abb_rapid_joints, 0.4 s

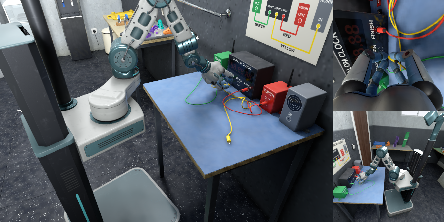R joints -36 66 27 134 -13 -30 -152, 635 -78 59, 74 -20 -64, -26 80 -54, 16, tips 0 -17 158, 18 0 158, 0 19 158, -16 0 157. Torso joints 537. Base. Camera -185 -718 614, 47 66 -58, 80 -60 -4
MoveAbsJ [-35.9,66.0,27.2,134.4,-13.5,-29.8,-151.8], vmax, fine, tool0;
g_MoveTo 16.3;
Set_thumb [0.0,-16.7,157.6];
Set_index [18.5,0.0,158.0];
Set_middle [0.0,18.6,158.1];
Set_ring [-16.2,0.0,157.5];
Set_torso [537.2];
Set_base [0.0,0.0,0.0];

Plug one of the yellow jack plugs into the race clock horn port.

MoveAbsJ [-35.1,65.0,28.2,132.2,-13.1,-28.8,-151.2], vmax, fine, tool0;
g_MoveTo 1.6;
Set_thumb [0.0,-17.1,157.1];
Set_index [1.4,0.0,150.0];
Set_middle [0.0,1.6,150.1];
Set_ring [-16.5,0.0,156.9];
